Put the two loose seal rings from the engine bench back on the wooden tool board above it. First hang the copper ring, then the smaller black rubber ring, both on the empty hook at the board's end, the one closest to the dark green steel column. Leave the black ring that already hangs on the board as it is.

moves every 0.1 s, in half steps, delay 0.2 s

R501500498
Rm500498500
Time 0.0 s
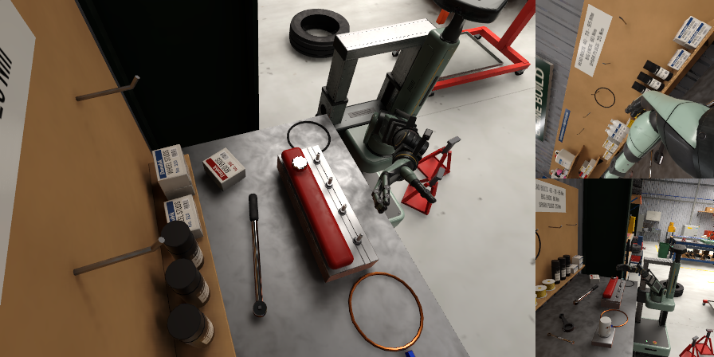C557 R591660342512484402401495489096t515488623i521606624m504606625r487607622e620688412

Ri498500500m500481499r500489501
Ri496500500m500456485r500458494
Ri495500500m502445462r502437467
Rm502460457r503450448
Ri498500500m502483470r502479458
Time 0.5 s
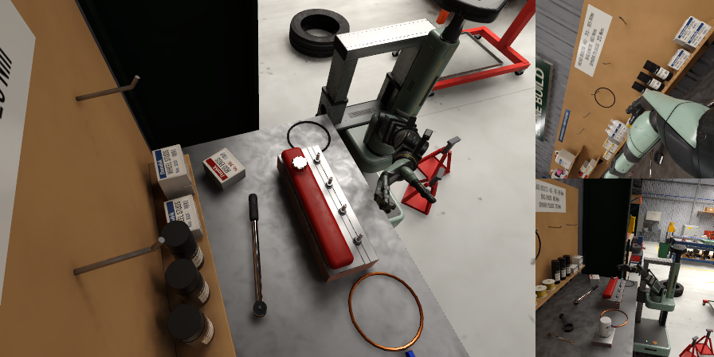C557 R591660342512484402401495489086t515488623i518605624m504571617r487576620e620688412

Rr501496480
Rm500499494r500499493
Ri499500500m500500495r500500495
R497508490503500499500t500503501i500496501r500501496
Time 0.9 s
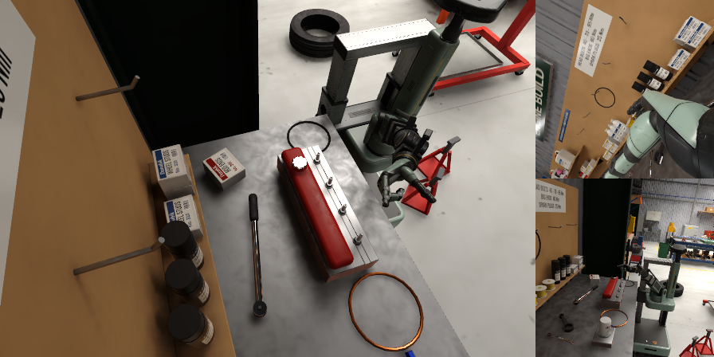C557 R591660342512484402401495489072t515488623i515605624m506544579r490540571e620688412

R493522477507500498500t500507501i500493501
R487540458515502499500t500510501i500491501
R483556444523502500500t500511500i500490500
R481566432533504503500t500509499i500490496
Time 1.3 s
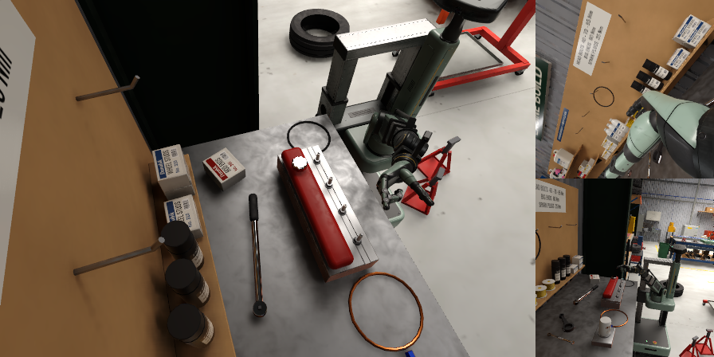C557 R591662340512486402401496488064t515493624i515599625m506544574r490540566e619689411

R480572428539504503500t500509494i500490491
R480574423545506505500t500510488i500491487
R478576421547506505500t501511484i501491486
R478578421549504506500t501510488i501491491
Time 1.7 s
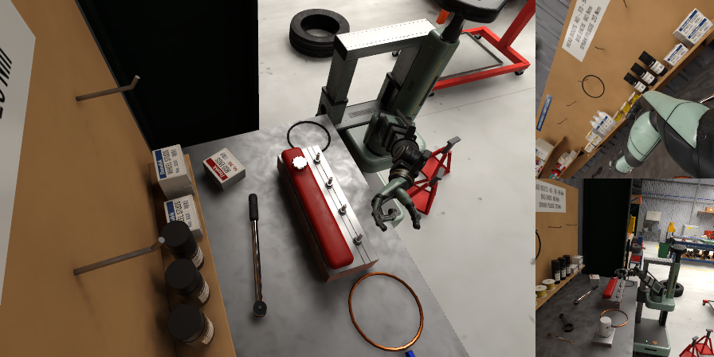C557 R587673329510504401401497490043t515506621i515585619m506544574r490540566e617690403

R478580423549504506500t500509493i501491496
R479580425549502506500t500510498i500495500
R480582428549502506500t500505499i500495500
R481582430549502504500i500496500
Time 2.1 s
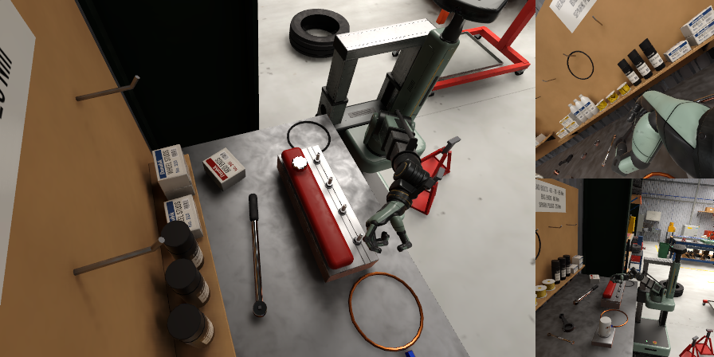C557 R584687317507530405400496492024t516519607i517573607m506544574r490540566e615690390

R483586433549500504500
R483586437549500504500i500498500
R485590440549498504500t500501500i500499500
R485590446549498504500t501503500i501496499m500500499r500500499
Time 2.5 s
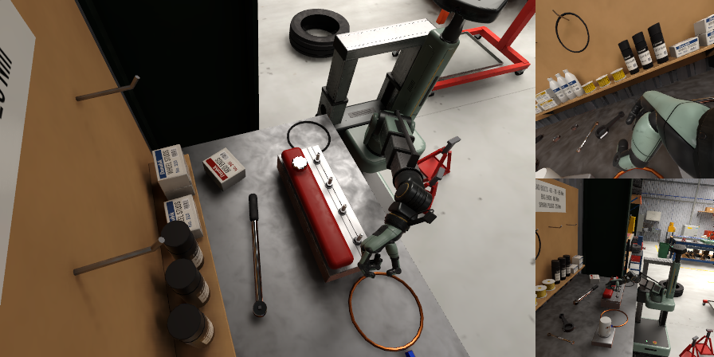C557 R581702306505555417400496491018t516523606i517569608m506544574r490540566e612690375

R486594449548498502500t500501500i500499500m501500500r500500501
R488594456546498501500t500501500i500499500m500500501r500500501
R492596461542498500500t500501500i499502500m500500501
R493590470536498500500
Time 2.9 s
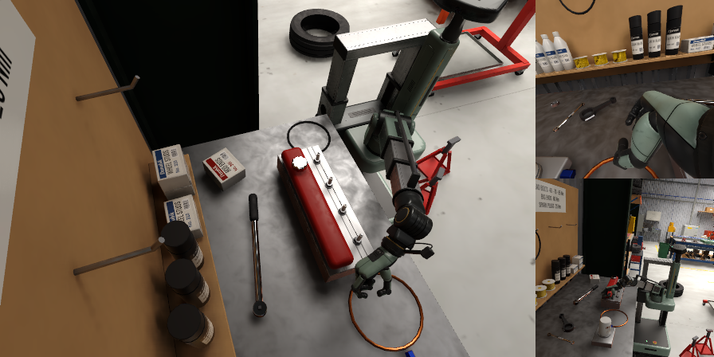C557 R578718298505576435401496489015t517525606i517566607m507543574r490540566e610693360

R495582477528498499500i500501500r500500499
R496562486518498498500
hold
hold
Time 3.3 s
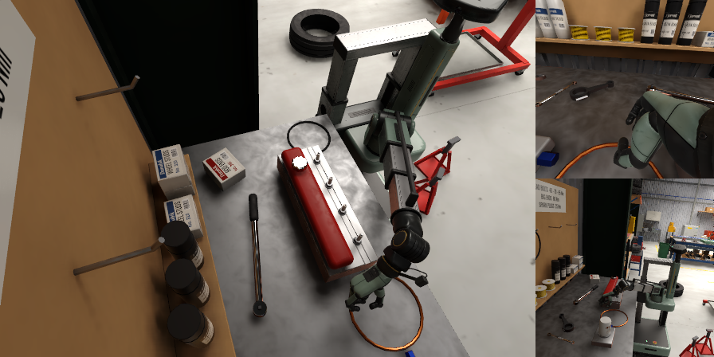C557 R577734293505587451401499487015t517526606i517568607m506543575r490540566e608699348

R500502500
hold
hold
R494514498
R489530496
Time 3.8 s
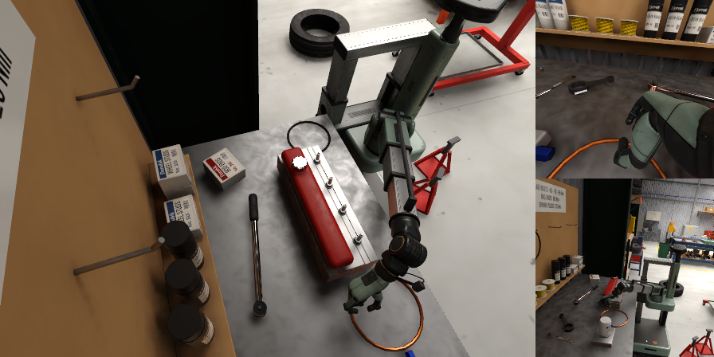C557 R577737293506588453401500487015t517526606i517568607m506543575r490540566e607702346

R482548496
R482554496
R486556497
R490554499499500502500
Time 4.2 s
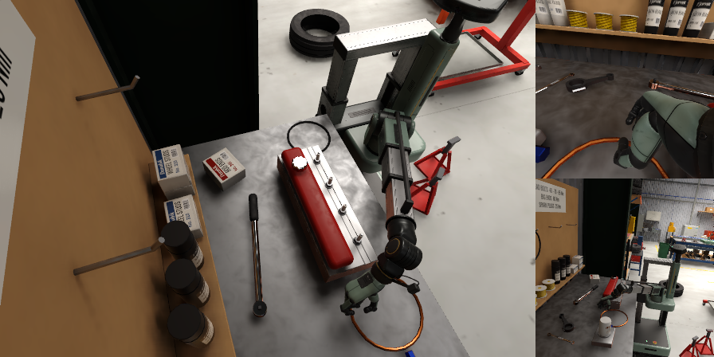C557 R575742292506588453401500487015t517526606i517568607m506543575r490540566e606706346

R494548500
R496542501
R498532499
R500526500
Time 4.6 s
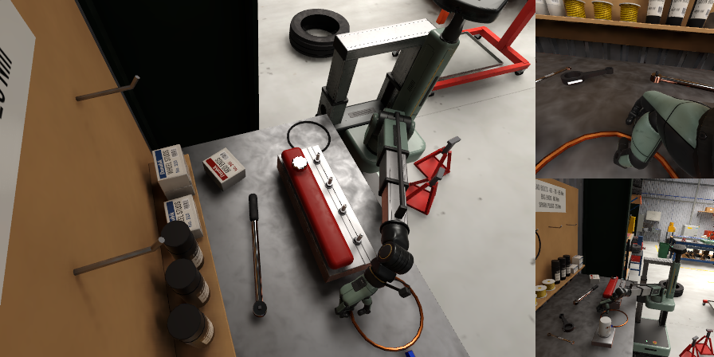C557 R573751292506588453401500487015t517526606i517568607m506543575r490540566e604714346

hold
Rr500500501
R501508498
Rt499499501r500500502
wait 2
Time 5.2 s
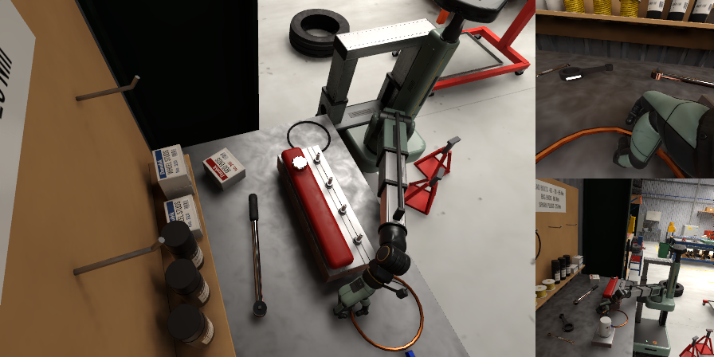C557 R573754292506588453401499487015t518526606i517568607m506543575r490540565e604717346

R501506498t500503501i500497501
R501502498t500504501i500496501r500500501
Ri501495500
Rt500503500i501495500
Rt499502500i500495500
Rt499502500i500495500
Rt499502500i500495500
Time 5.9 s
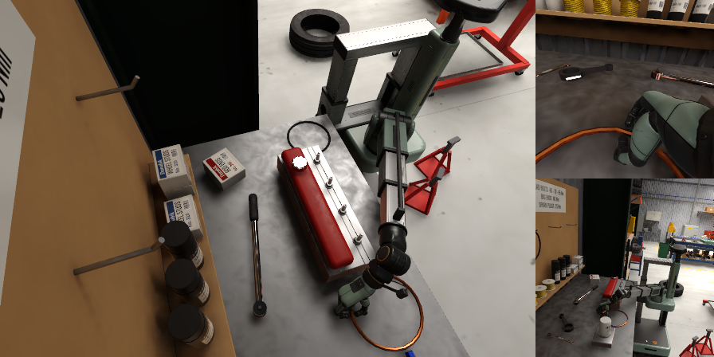C557 R573754292506588453401499487008t518530606i518563608m506543575r490540565e604717346

Rt500503500i501495500
Rt500504500i501495500
Rt500504500i501495500
Rt500499500i500499500
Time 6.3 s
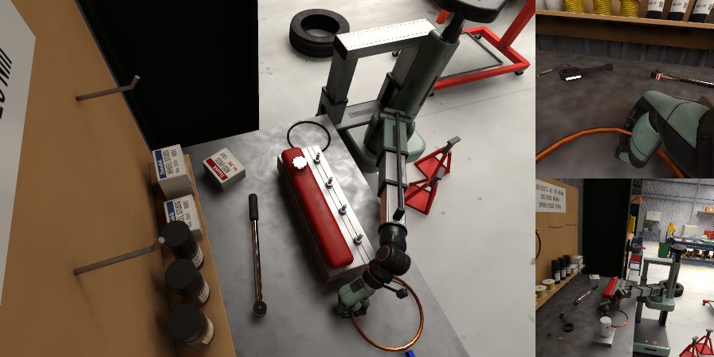C557 R573754292506588453401499487003t518533606i518557608m506543575r490540565e604717346

Rt500506496i501493495m500500498r500500499
Rt501514492i503486490m500500497r500500497
Rt502520488i504482487m500500497
Rm500500497r500500497
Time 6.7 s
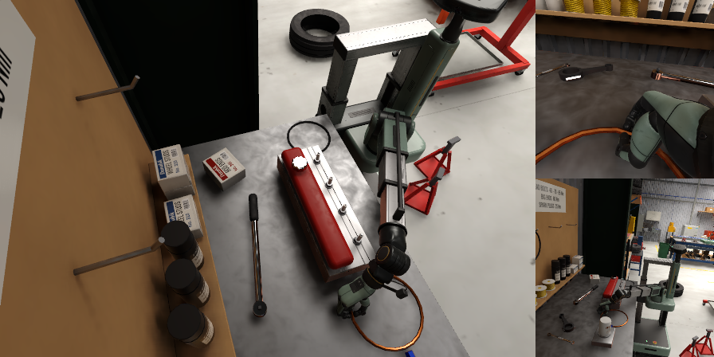C557 R572754292506588453401499487000t518535606i519554607m506543573r490540564e604717346

Rt502521488i504481487m500500497r500500497
R503494499499500502500m500500497
R503482499498500506500i504481486m500500497r500501497
R504464499498500512500
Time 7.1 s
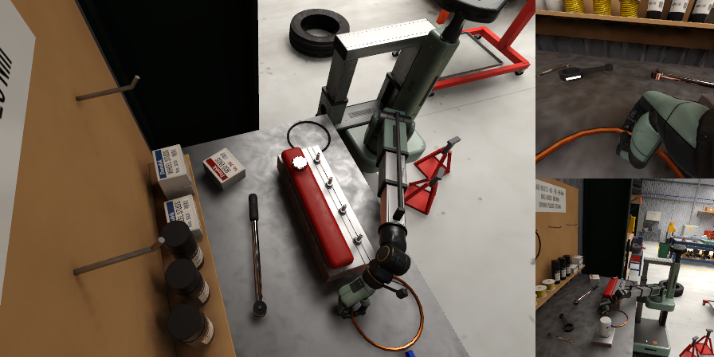C557 R573754292506588453401499487000t518535606i519554608m506544570r490540560e604718346

R504444499498500518500t502518488i504481486m500500497r500501497
R508430501496500524500t502514491i503485489m500500497
R513418500496500530500t501510494i502489493m500500497r500501498
R518408502494500536500t501509495i502490494m500500497
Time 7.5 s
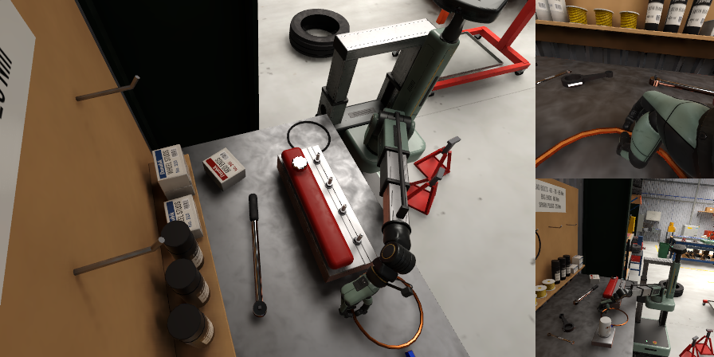C557 R573748292499588452401492487000t518536606i519554608m506544566r490541557e606715346

R522402503495500540500m500501498r500501499
R528404503495500545500t501511493i502488492
R533410503495502547500t502514492i503487491
R535422501496502549500t502516490i503485489
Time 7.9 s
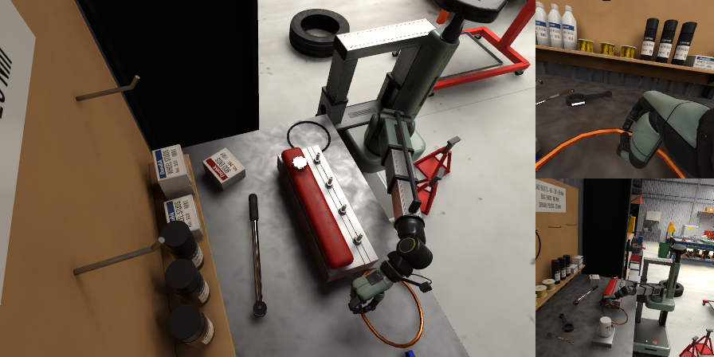C557 R575733293482584450405472487000t517535607i519554608m507544563r490543556e614708348

R535430503496502549500t503518489i504483488
R537436504495500547500t503520487i504482486
R537442504494500542500i505481485
R539444505493500538500
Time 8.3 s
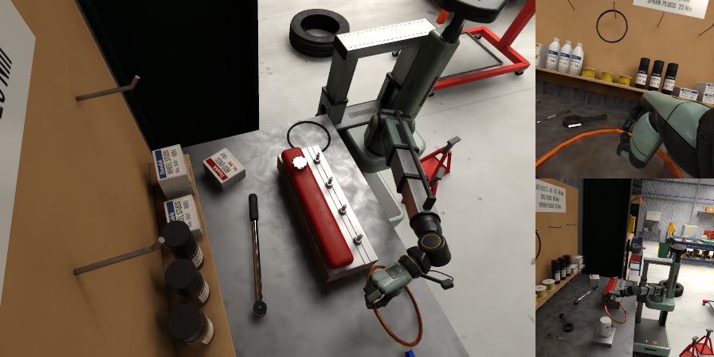C557 R579720293459575448416447489000t517535606i519554608m507545563r490543556e625706349

R539446505495498532500
R533454503496498524500t503519488i504482487
R520470503t502515491i503486490m500501499r500501499
R509486499498500506500t502514492i503487491
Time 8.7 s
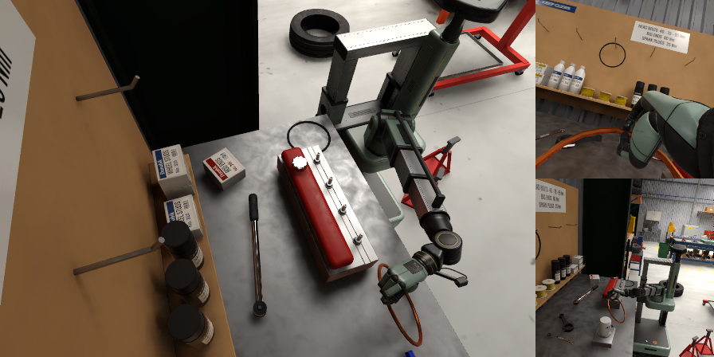C557 R585710294445563446429430491000t517535607i519554608m507545563r490543556e633707350

R503496499t503516490i503485489
Rt503518489i504483488m500500501r500500501
R500500500t503520487i504482486
Rt503521486i504481485
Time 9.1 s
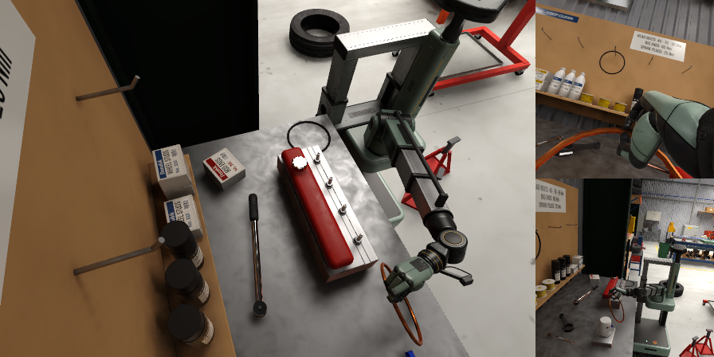C557 R587708294442561445432427491000t517535607i519554608m506546562r490544555e635706351

R500494500
R500486500
R500476500e500476500
R500464500e500464500
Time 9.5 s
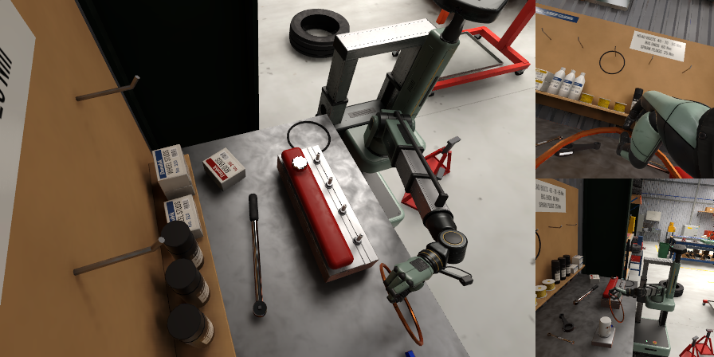C557 R587707294442561445432427491000t517535606i519554608m506545563r490544556e635706351

R500452500e500452500
R500444500e500444500
R500434500e500436500
R500434500e500436500
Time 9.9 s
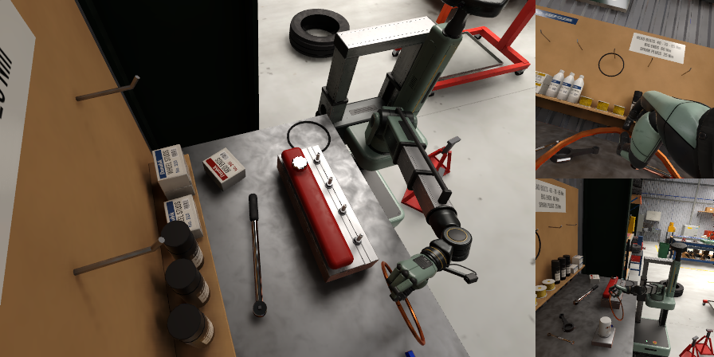C557 R587701294442560445432427491000t517535607i519554608m506545563r490544556e635701351

R501440498e501442498
R501452498e500452500
R501468498e500468500
Re500484500
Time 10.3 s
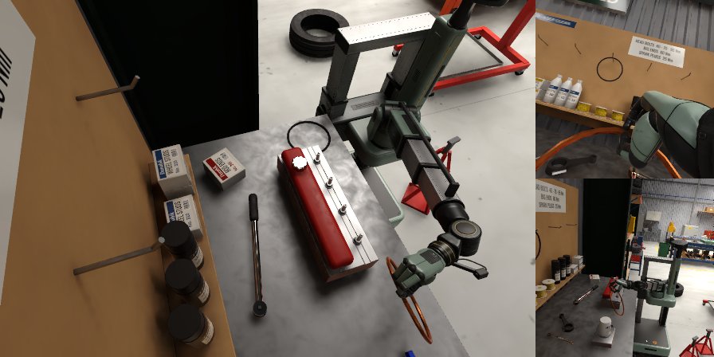C557 R587691294442561445432427491000t517535607i519554608m506545563r490544556e635691351

R502490501e499490502
R502488501e499488502
R502482501e499480502
R500466500e500466500
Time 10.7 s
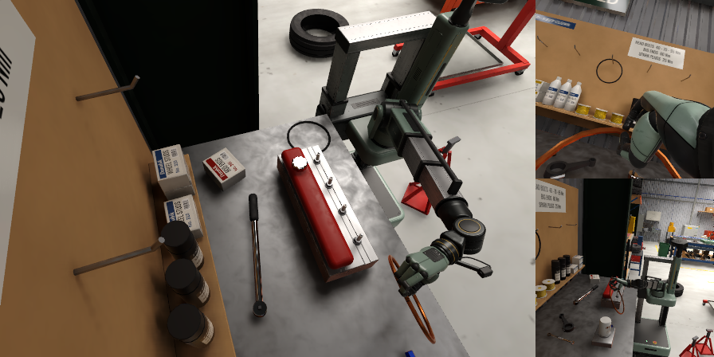C557 R587688294442561445432427491000t517535607i519554608m506545563r490544556e635687351

R500448500e498450499
R500444500e500444500
R500442500e500442500
R501442498e498442499
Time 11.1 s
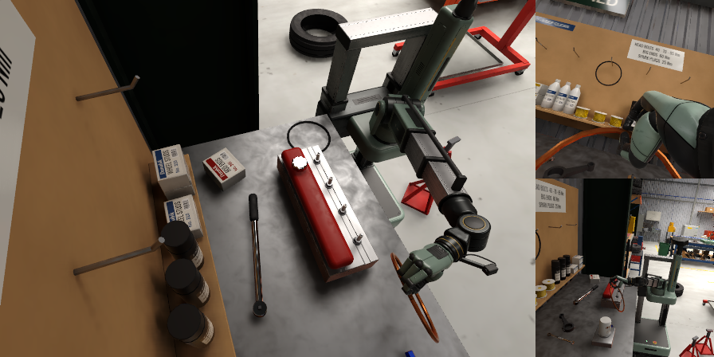C557 R587682294442560445432427491000t517535607i519554608m506545563r490544556e635682351

R501446498e498446499
R500452500e500452500
R500450500e500450500
R500446500e500446500
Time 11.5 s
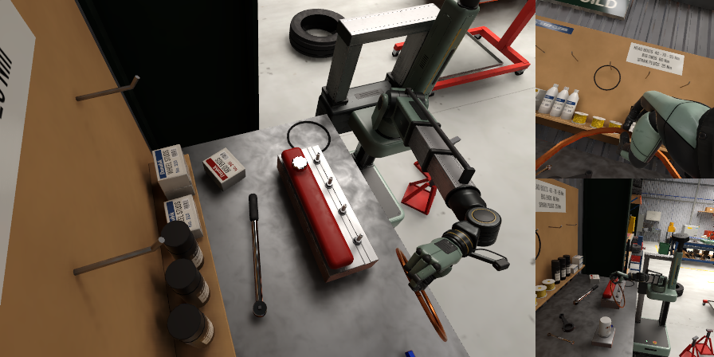C557 R587673294442561445432427491000t517535607i519554608m506545563r490544556e635673351

R500438500e500440500
R500448500e500448500
R500446500e502446501
R501448498e500448500
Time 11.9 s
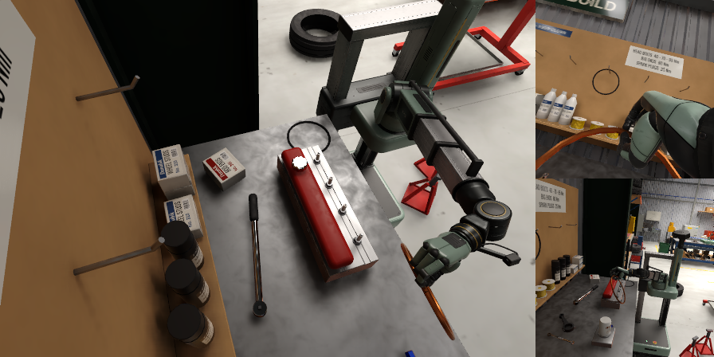C557 R587664294442560445432427491000t517535607i519554608m506545563r490544556e635665351

R501458498
hold
hold
hold
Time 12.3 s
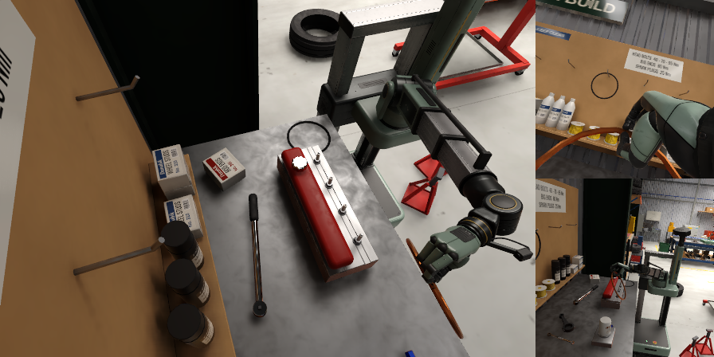C557 R587657294442561445432427491000t517535607i519554608m506545563r490544556e635656351

Rt504521486i504481486
hold
hold
hold
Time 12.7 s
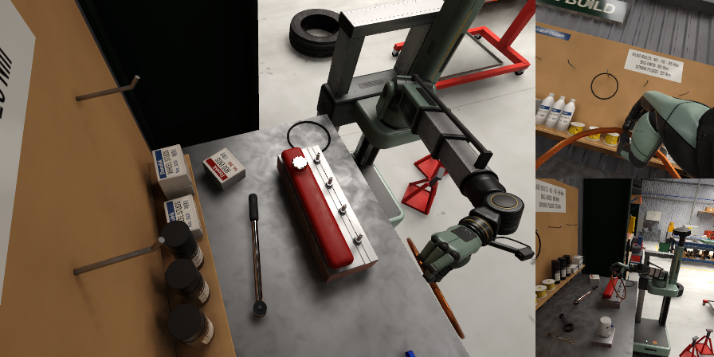C557 R587656294442561445432427491000t518535607i519554608m506545563r490544556e635656351

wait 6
R500496500
R500486500e503488499
R500468500e503470499
R500448500e500450500
R500436500e500438500
